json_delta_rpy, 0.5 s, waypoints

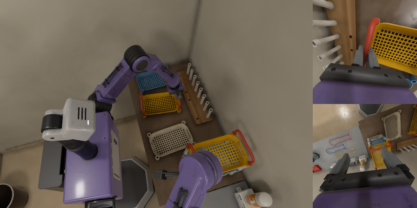R 389 -168 1399, 0 0 -100, 0 100 0, 94. L 512 409 948, 26 0 -97, -97 0 -26, 16. Base. Camera 292 -225 2051, 5 47 -88, 99 -15 -2

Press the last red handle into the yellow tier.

{"right": {"position": {"x": 0.8, "y": 0.9, "z": -0.1}, "rotation": {"roll": 0.0, "pitch": 0.1, "yaw": 0.0}}, "left": {"position": {"x": 1.9, "y": 1.0, "z": -40.5}, "rotation": {"roll": 0.3, "pitch": -0.2, "yaw": 0.0}, "grip": 0.01}, "base": {"forward": -0.1, "left": 0.0, "turn_left": 0.0}}
